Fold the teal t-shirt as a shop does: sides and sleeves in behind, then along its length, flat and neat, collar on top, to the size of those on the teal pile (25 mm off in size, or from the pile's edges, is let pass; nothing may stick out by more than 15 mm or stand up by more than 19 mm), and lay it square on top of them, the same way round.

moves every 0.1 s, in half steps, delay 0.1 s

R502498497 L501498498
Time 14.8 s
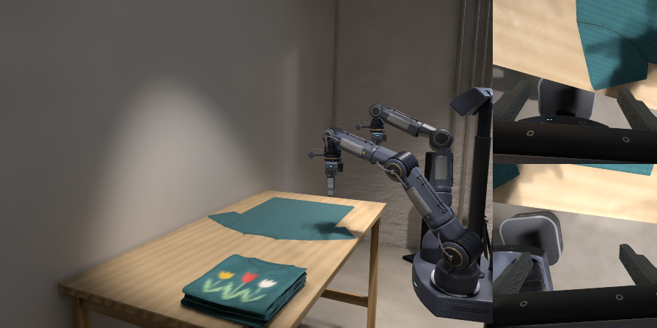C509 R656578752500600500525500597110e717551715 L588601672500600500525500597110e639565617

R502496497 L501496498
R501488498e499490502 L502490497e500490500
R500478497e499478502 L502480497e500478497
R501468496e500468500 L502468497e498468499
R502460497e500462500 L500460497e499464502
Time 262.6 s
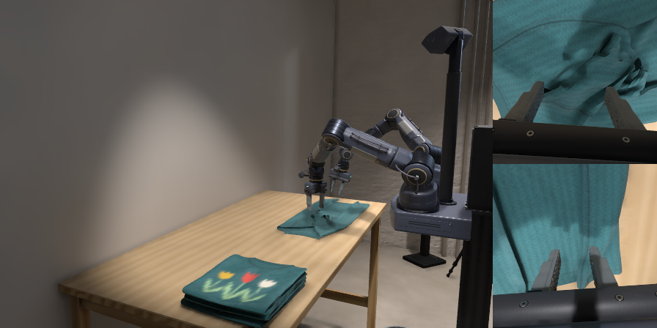C509 R621635815483598509413481546038e693531802 L581634730500600500576500564075e589537662

R478488418495500491500 L497478472
R478488418495500491500 L494476472500500500492
R477488420495500491500e462502487 L496476473
R478488421495500491500 L494478475500500500493
R480490425496500492500 L494480475
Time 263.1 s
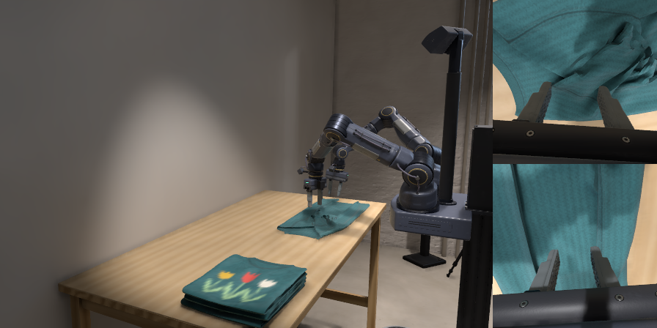C509 R615633794492600505412490547039e683529798 L579628724500600500577500564051e590532655

R479490430495500493500 L496480476500500500494
R483490435495500493500 L496482479
R483490441495500493500 L498484480500500500496
R486492448497500495500 L497484482
R490494458498500496500 L498486486
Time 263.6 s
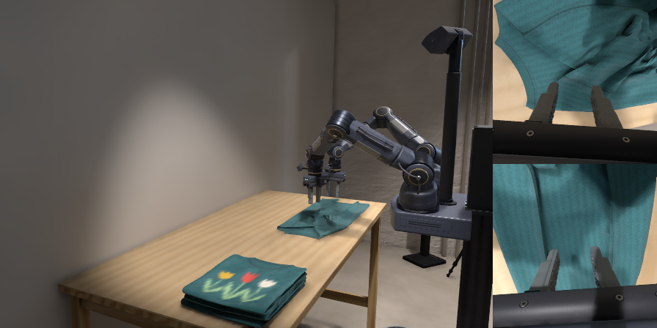C509 R610630777498600501412498548039e674529793 L578624718500600500577500564041e592528650

R494496475 L499492492e498502490
hold
hold
hold
R501498498
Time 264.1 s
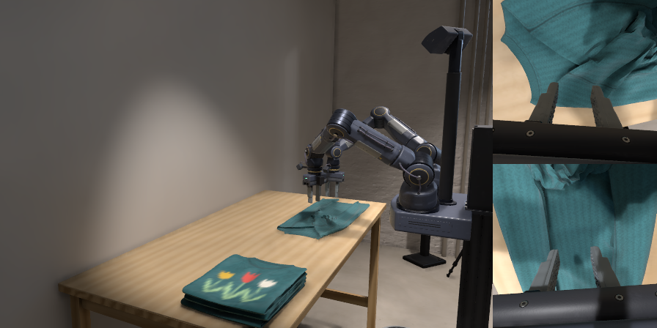C509 R608630772500600500412499548039e672529792 L577622717500600500577500564041e591528648

hold
R498500496498504499500 L502500497501502498500
R495502493498510499500 L501504496502504497500
R490504490498516499500 L501508496502506494500
R487504487497522500500 L502510494503508493500
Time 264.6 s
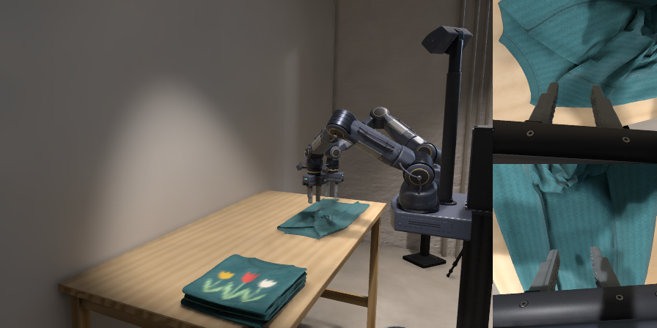C509 R607630772500600499414500552039e671529792 L577623717502600501578498563041e591529648

R487504484497524500503e484512497 L501512493505510491500
R487506484497526500500 L501514493505510491500
R485506483497528498500 L502514494504512488500
R483506483497530498500 L503514493504512488500
R481506479496532499500 L502516491504512488500
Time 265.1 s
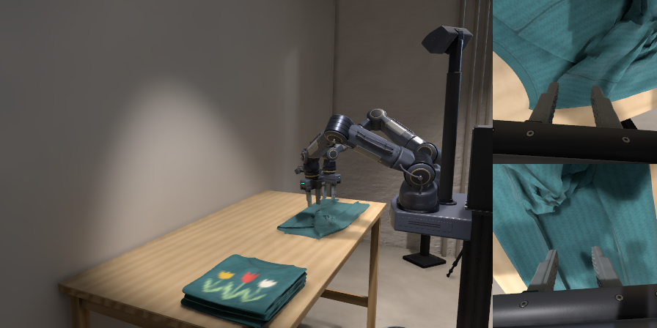C509 R603632768501600496429503571042e667531790 L577627715511599504583489555041e588533645

R481508479496534499500 L502516491506512489500
R479508481496536499500 L502516491507514488500
R478508480496536499500 L502518491506514487500
R478508480496536499500 L502518491506514487500
R479508478496538499500 L502518491506516487500
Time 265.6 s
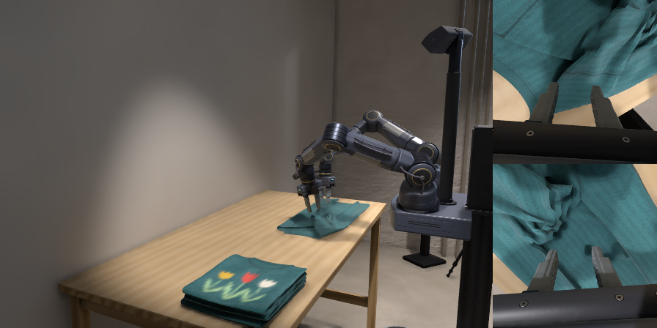C509 R596635762500600492459507591042e660534786 L577632713525597507587475542041e584542641

R479508478496538499500 L500516490506514487500
R478508477496538499500e480514489 L502518491506514487500
R478508480496536499500e482516491 L502518491506514487500
R478508480496536499500 L502516491506514487500
R479508481497536500500 L502516491506514487500
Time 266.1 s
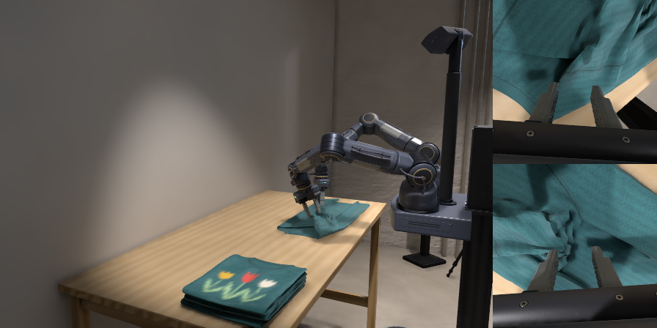C509 R591637757498599489489511599042e656536783 L577637711537593507588463530041e582550639

R479508478497534500500 L503516490504514488500
R479508481496534499503 L503516490504514488500
R481508482496532499500 L502514491504512488500
R483506483496530499500 L501514493504512488500
R483506483496530499500 L503514493506512489500
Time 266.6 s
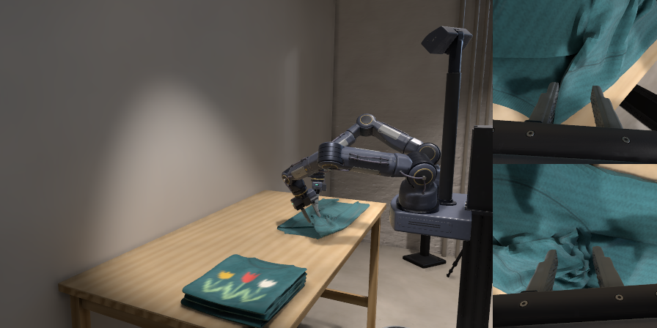C509 R585640752495599486520514597045e651538779 L577641708548588506586452518041e580558639

R483506486497528500500 L503512493505510491500
R486504486497526500500 L501510493503510493500
R488504486497522500500 L502508494503510493500
R489504488497520500500 L501508496503508493500
R492502494497514500500 L501506496502504494500
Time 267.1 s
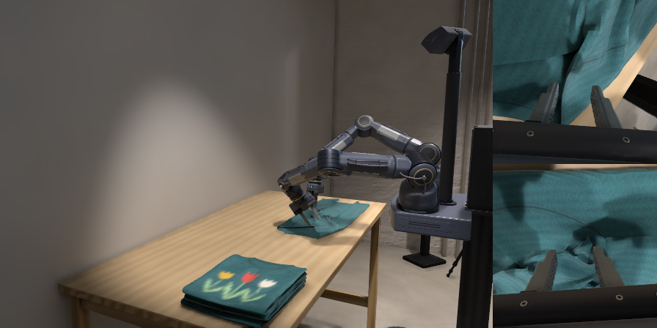C509 R580642748492599485544517588045e647539775 L577645707556583504582444507041e580565641

R497500498 L501502498500502497500
hold
L503498500
hold
hold
R503498500
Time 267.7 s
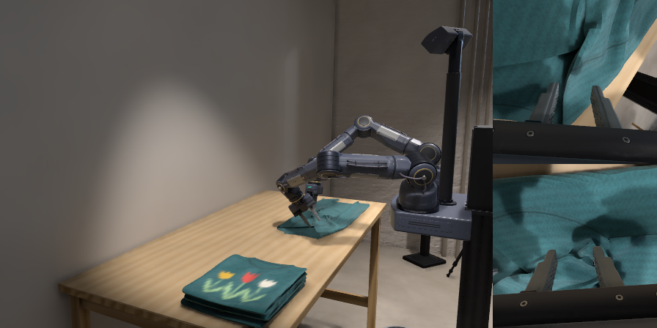C509 R579642748492598484546518587045e647539775 L577645706557582504582442506041e579566641

R504498501
R504500501
hold
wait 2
R506502505504502498503 L503504500
R510506510507502498505 L504508498
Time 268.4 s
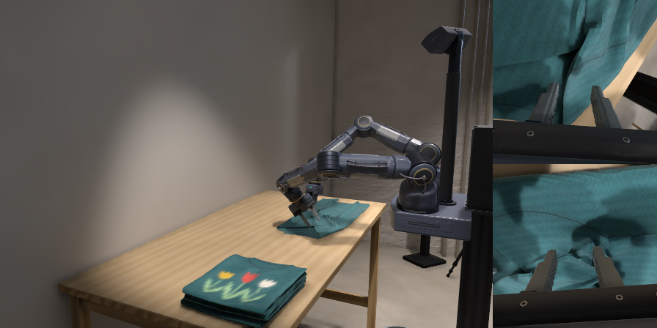C509 R580642748492598484546518587045e647539775 L577645706557582504582443506041e579566641

R513508513507500498500 L504510498
R512510514507500498507 L506510499
R512510514507500495500 L506510499
R511510512507500495500 L507510498e500514497
R508508506e496510502 L508506499
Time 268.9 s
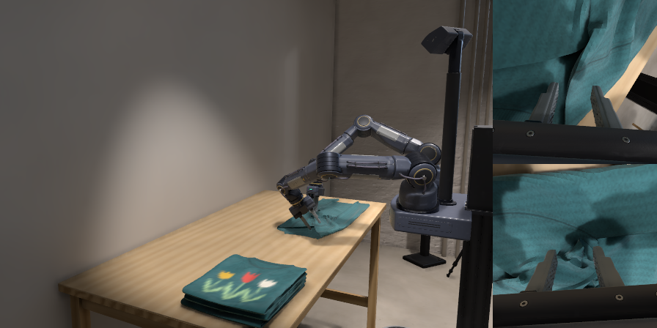C509 R582645752495599491547510588047e646539773 L578648706557582504582443506041e579568641

R504510501503500500500 L510502500
R503512500 L513500500
R500514500 L516500500
R502514501503500500500 L516500500
R502514501 L514500501
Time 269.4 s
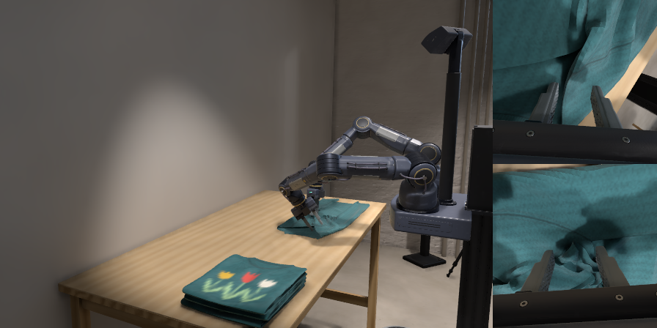C509 R583648752496600493547508588052e645541773 L580649706557582504582443506041e579568640

R503512500 L514500501
R503510500500500500492 L512500502500500500494
L506500499
R503500500500500500484 L500502500500500500488
L497504500
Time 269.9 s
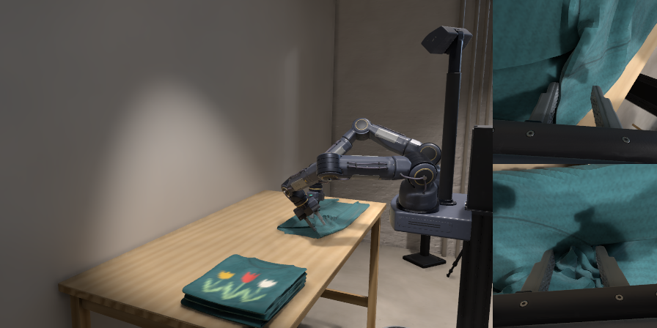C509 R583651752496600494547507588048e644543772 L583649706557582504582443506041e579568640

R503498500500500500490 L497504500500500500492
R501498498500500500490 L496502499
R501498498500500500492 L496502499500500500494
L496502499
R502500501500500500490 L497502500502500501494
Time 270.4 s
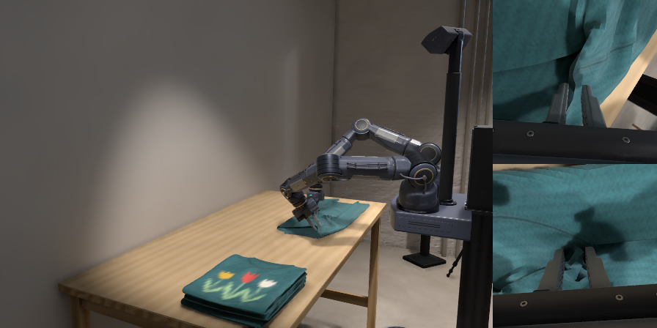C509 R583651752497600494547507588026e644543772 L581651706558582504581442506016e579569640

L497502500
R503498500 L496502499500500500495
R503498500500500500492 L496502499500500500491
R503498500500500500492 L496502499
hold
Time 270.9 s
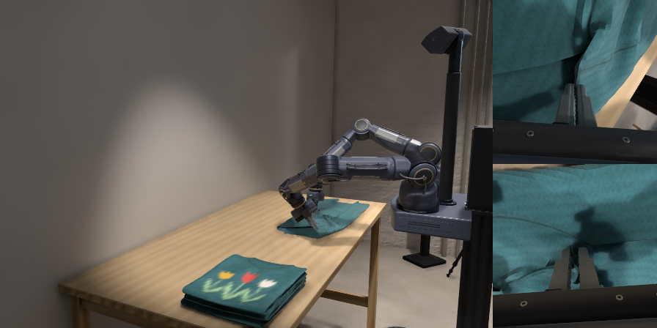C509 R583651752497600494547507588007e644543772 L580652706557582504582442506002e579570641

R503498500500500500495
L503500500
hold
hold
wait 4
R499482494499498502500 L507488495499498502500
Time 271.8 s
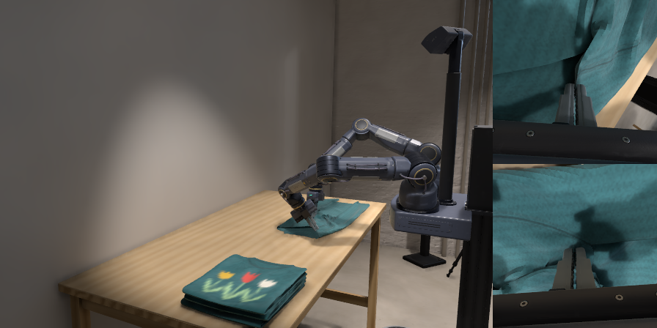C509 R583651752497600494547507588003e644543772 L579652706557582504582442506002e579570641

R498466490499496502500 L510476490499494502500
R498456486499494502500 L511468486500492503500
R500456484499494502500 L512466484500492503500
R498458483499494502500 L515466484499490504500
R499466482497494500500 L518470481498490503500
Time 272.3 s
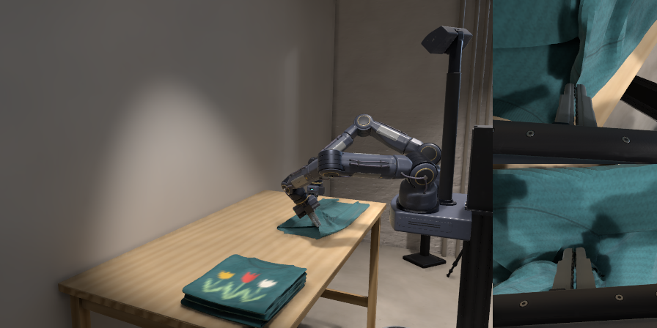C509 R582642749496600493543508590003e646538772 L581645703555583507582444511002e580564635

R501472480497494500500 L516474480500488503500
R501476480 L517478478500488503500e508480461
R500478477500494500500 L519480477499490504500
R502480476499494502500 L519482477498490506500
R503482477499494502500 L519482477498488506500
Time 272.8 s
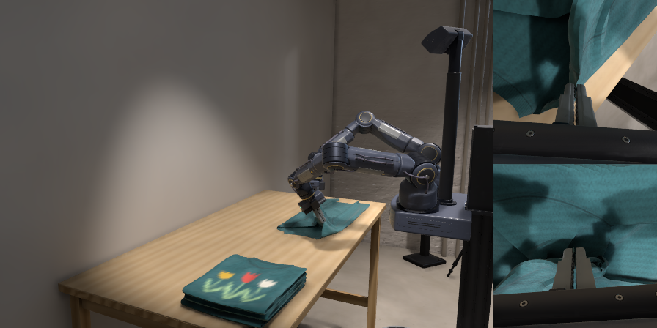C509 R581635744496600491538510592003e646534770 L586640697551585512583448519002e582556625

R506486477499494502500 L520484475499488504500
R506488477498494499500 L520488475498488506500
R504490475500494500500 L520492478498488506500
R505492478500494500500 L520496478498488506500
R505492478e497502498 L520498478497488507500
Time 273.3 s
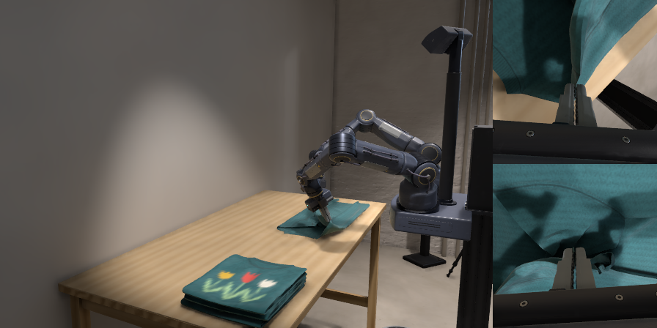C509 R582632737496599491533510594003e646532767 L591637690544588516583453531002e587546616

R508492478500496500500 L521500481497488507500
R506494479500496500500 L521500481497488507500
R506494479499496502500 L519500482497490507500
R505496481499496502500 L519500482497490507500
R505496484500496500500 L520500485497490507500e512482492
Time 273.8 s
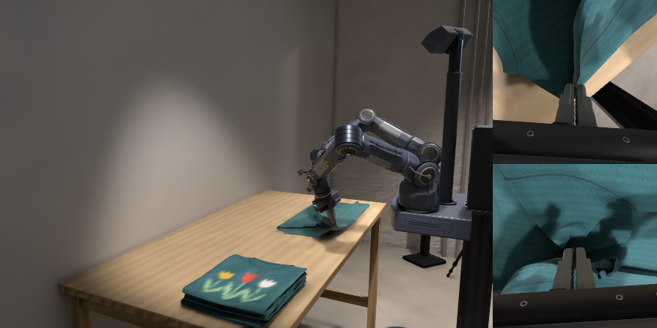C509 R583631732497599490530511595003e646531766 L595637686537591518582459539002e590540613

R507498485500496500500 L517500488497490507500e511484493
R507498485 L514502488495492506500
R506498489500498500500 L513502490495494506500
R504498495 L509500495
hold
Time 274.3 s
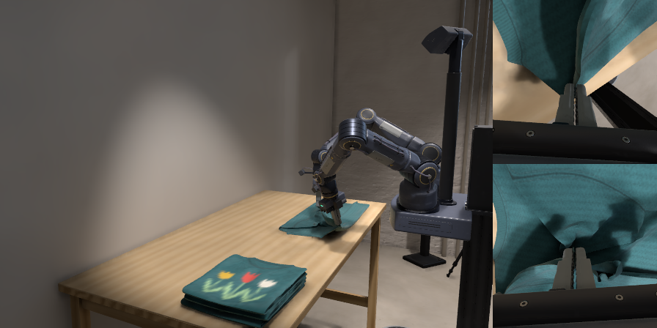C509 R584631728497599490528510596003e645530764 L599638683530594517582466547002e593535611

R503498500
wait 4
L503500502
hold
hold
hold
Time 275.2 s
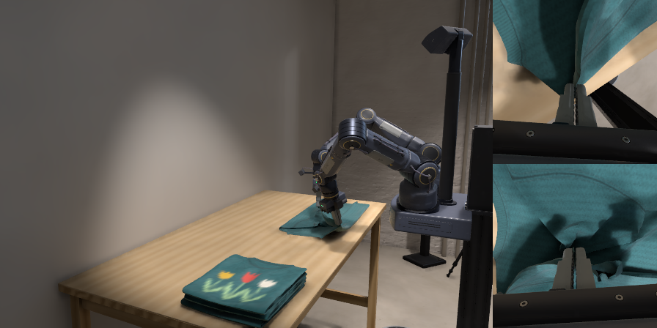C509 R584631728497599490528510596003e645530764 L599638683530594517582466547002e593535612

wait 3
R511492496500502503500 L500498500501498498500
R519484492502502507500 L496500502502496497500
R526478490502504510500 L493502502504496495500
R529478490502506510500 L490504502504498495500
R530478488502506510500 L488506503503496493500
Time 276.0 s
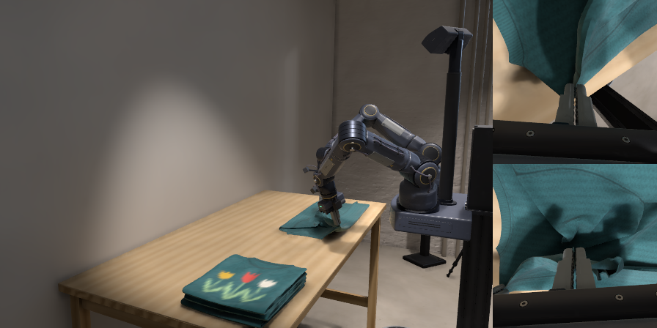C509 R589627726491599492530510595003e650523763 L597639683532593520579462548002e593538610

R534478486502506510500 L488508503505496491500
R537478486504506511500 L488510503506496492500
R538478484506506512500 L488512503506496492500
R538482484503508512500 L488512503506494492500
R537486486503508512500 L489514504505494491500
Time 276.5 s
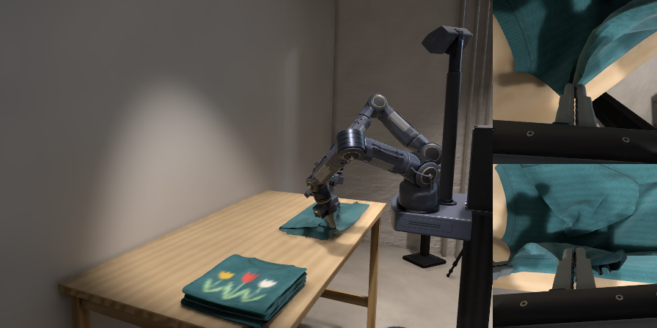C509 R597622722481598496534510593003e656514759 L594641684538589525575454548002e591544608

R537486489504506511500 L488516506506496492500
R536486488505506509500 L488516503506496492500
R534488489505506509500 L489516504506496492500
R532492489505506509500e518478471 L490516502505496494500
R527496491504504508500e514482476 L492514504504498495500
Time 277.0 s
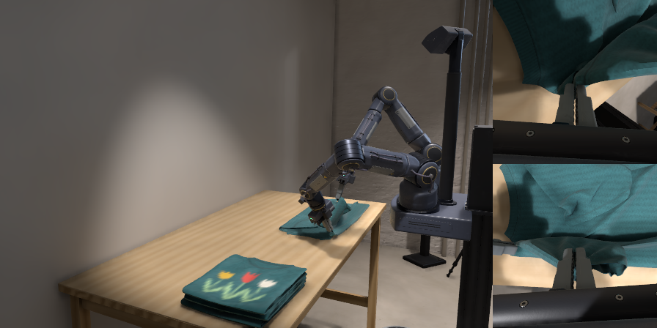C509 R606619719471596502539510591003e664503749 L590646685544584532568445548002e589554606

R523496493502504507500 L495512503504498495500
L498506503
L500502500
hold
hold
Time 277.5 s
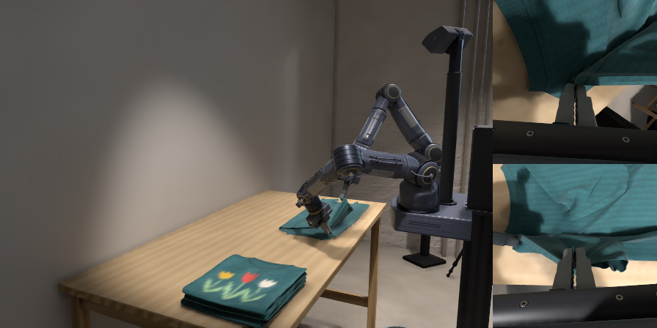C509 R609619718468595504541510591003e666501745 L589648685546582534567443548002e588557606

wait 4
R504498501499500502500
L502498501500500500510
L505496504500500500508
L506496505500500500516
L509494505
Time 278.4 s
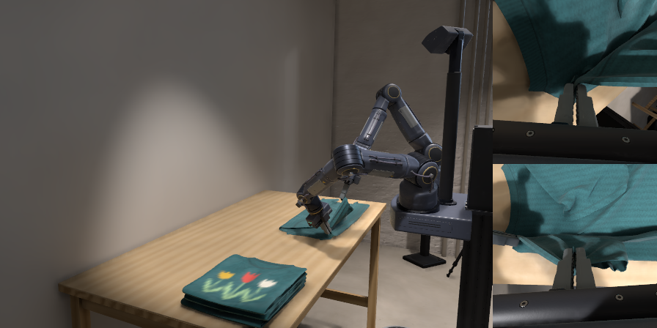C509 R609619718468595503541511591003e666501745 L589648685546582534566443548011e588557606

L507494503
hold
L497494498500502500500
L484486488501504498500
L474480484501508498500
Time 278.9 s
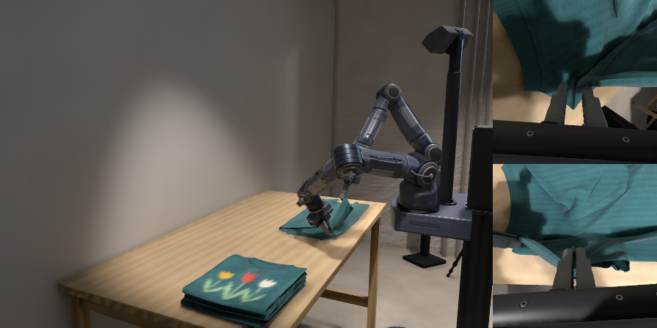C509 R609618718468595503541511591003e666501745 L589647686546582534567443548018e588556606

L468478489500510497500
L465480502500512497500e489516517
L463484517502514497500e482522532
L463488530502516497500e478528544
L462490541502516497500e475528557
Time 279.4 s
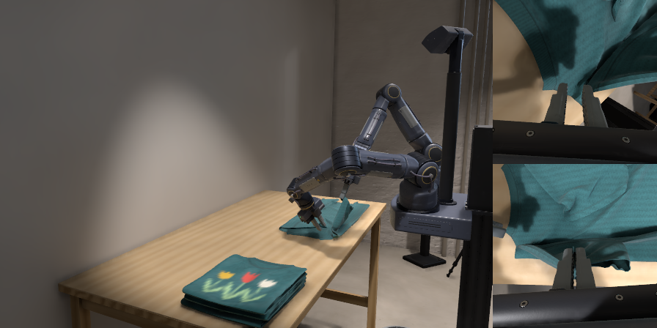C509 R609619718468595503541511591003e666501745 L580642685552580530569440540018e587558609

L461494546502516497500
L464496548500516497500
L469500552500516497494
L472502560501514498500
L477506561501512498490
